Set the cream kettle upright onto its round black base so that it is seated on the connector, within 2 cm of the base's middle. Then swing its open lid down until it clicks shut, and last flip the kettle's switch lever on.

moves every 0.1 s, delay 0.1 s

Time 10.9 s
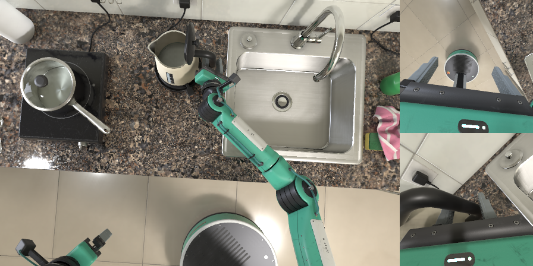C587 R509746332502547588580552470046e572720215 L429682188500600500574500567110e405640099

hold
hold
hold
R500495497501500505500
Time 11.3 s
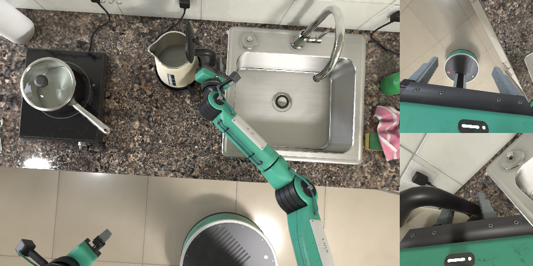C587 R509746333502546589580553471046e572720215 L429682188500600500574500567110e405640099

hold
R500494497501501505500
hold
R499494496
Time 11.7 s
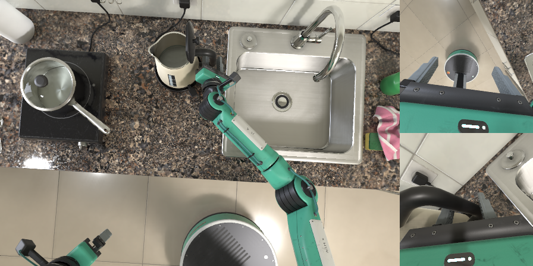C587 R509747333502545589580553471046e572720215 L429682188500600500574500567110e405640099

R499496496
R499498497502499506500
R499499498
R500499498502500505500
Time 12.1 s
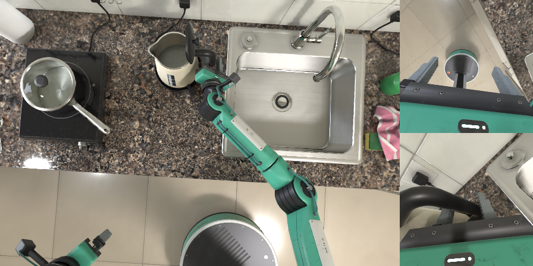C587 R509747333502544590579554472046e572721215 L429682188500600500574500567110e405640099

R500499497
R500500497
R500500497
R499500496
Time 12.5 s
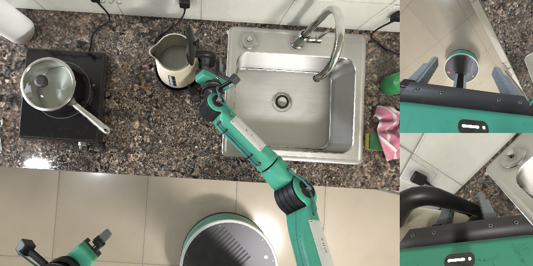C587 R509749333502543590579554472046e571721214 L429682188500600500574500567110e405640099

R499501496500500504500
R499503496
R500495497500500504500
hold
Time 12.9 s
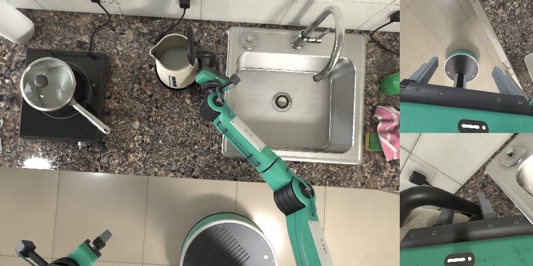C587 R509750333502543590578556472046e571721214 L429682188500600500574500567110e405640099

hold
hold
hold
hold
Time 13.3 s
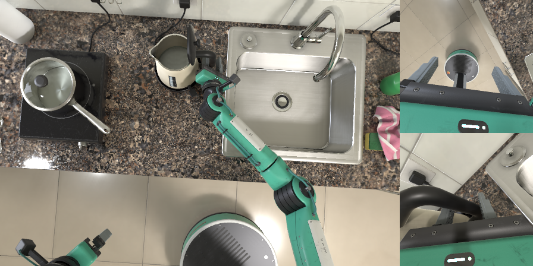C587 R509750333502543590579555472046e571721214 L429682188500600500574500567110e405640099

R499496497
R499499498500500499529
hold
R501501497500500501500
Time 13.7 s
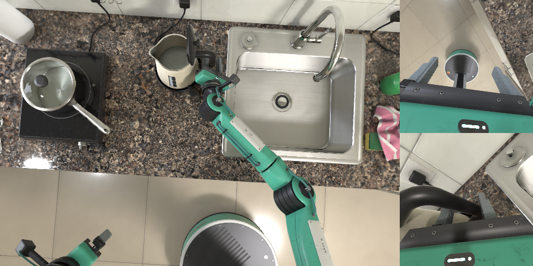C587 R509750333503543590580553472056e570721214 L429682188500600500574500567110e405640099

hold
R501500498
R500497494
R500493488
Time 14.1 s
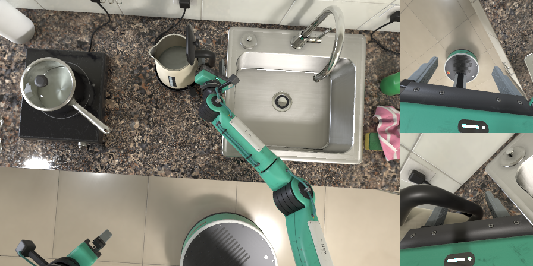C587 R509750333502543590579554472075e570721214 L429682188500600500574500567110e405640099

R500489480
R500484473
R500477471499500500500
R500470472497499499500
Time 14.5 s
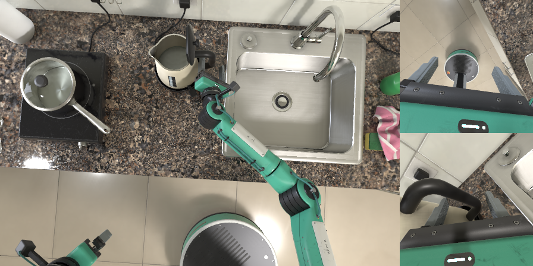C587 R509746325502543590579554472075e577724213 L429682188500600500574500567110e405640099

R501463480495499498500
R500456489492498498474
R500451498491497498500
R499449504490497497460
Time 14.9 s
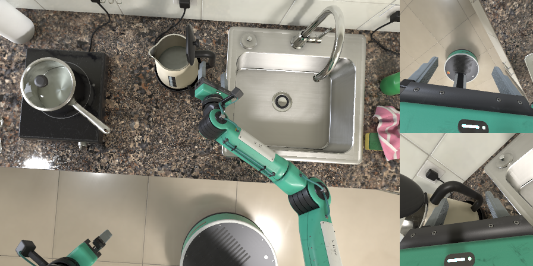C587 R509731316501550587581550470075e582721215 L429682188500600500574500567110e405640099

R498449511491498497464
R496452516492498498473
R491460517494498498500
R486468516495499498494
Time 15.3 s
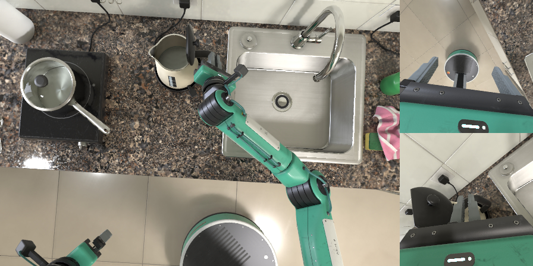C587 R508710322500562579584543467006e575707222 L429682188500600500574500567110e405640099

R480479512
R474486507499499500500
R470494501499499500500
R468498496
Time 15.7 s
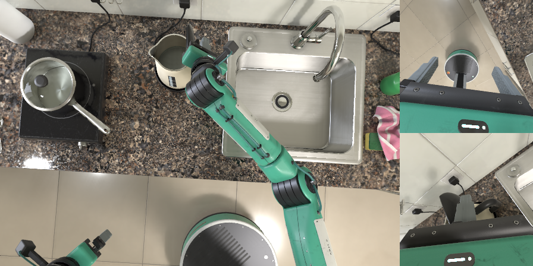C587 R499700328499566575586539466000e561696224 L429682188500600500574500567110e405640099

R471502488499500499500
R477506479
R486511468498499500500
R495517461497499500500
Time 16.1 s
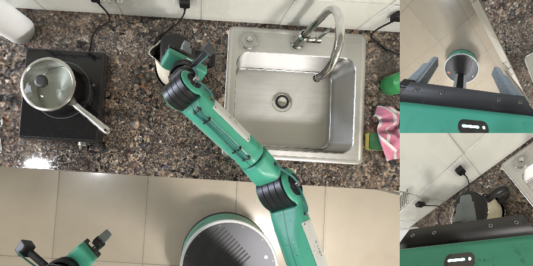C587 R486702324500567574586538466000e552694223 L429682188500600500574500567110e405640099

R505523461
R511531464498500499500
R515538472
R516543479499499500500
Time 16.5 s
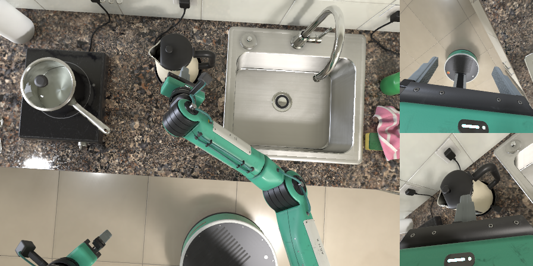C587 R487712307500570572587536465000e560707220 L429682188500600500574500567110e405640099

R513548487
R508550493499500500500
R502552497
R499550500
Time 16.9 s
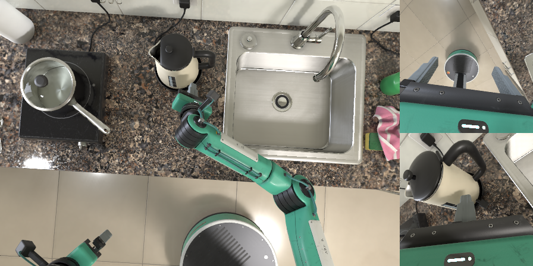C587 R492733301499571571587536466000e570719216 L429682188500600500574500567110e405640099

R498547501
R499539501
R499527499
R499516499
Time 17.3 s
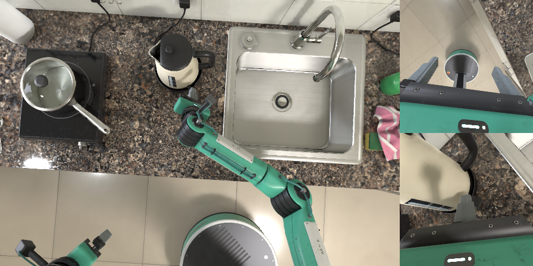C587 R492752303499571571587535465000e569725212 L429682188500600500574500567110e405640099

R500506499
hold
hold
hold
hold
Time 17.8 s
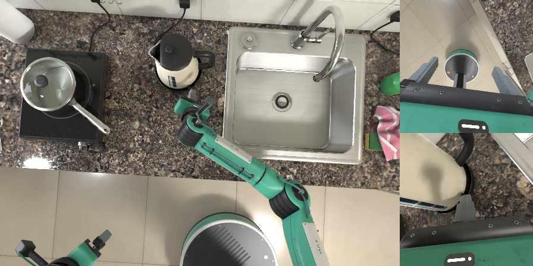C587 R491759303499571571587535465000e568726211 L429682188500600500574500567110e405640099

R500499499
R501502498
R501504498
R501504498
R500503498
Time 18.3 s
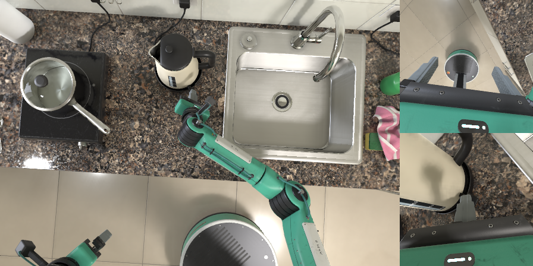C587 R492761303499571571587535465000e568726210 L429682188500600500574500567110e405640099

R500504498
R500504498
R500504498
R500504498
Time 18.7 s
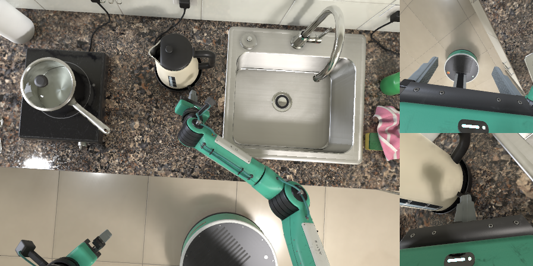C587 R492763303499571571587535465000e568727210 L429682188500600500574500567110e405640099

R500503498
R500504498
R500503499
R501503499
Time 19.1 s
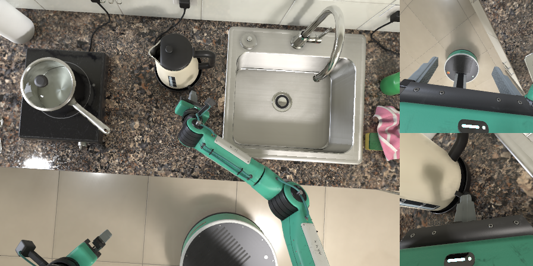C587 R492765302499571571587535465000e568728209 L429682188500600500574500567110e405640099

R501502498
R500502498
R500503498
R500499499
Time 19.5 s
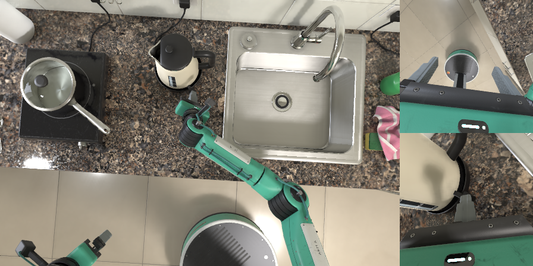C587 R492766303499571571587536465000e568728209 L429682188500600500574500567110e405640099

hold
hold
hold
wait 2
R500494498
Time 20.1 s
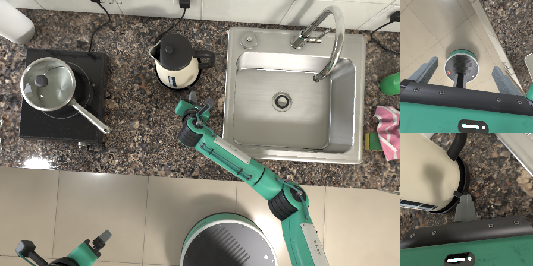C587 R492766303499571571587535465000e568728209 L429682188500600500574500567110e405640099

R500487498
R501476497
R502467493500500500510
R504459486
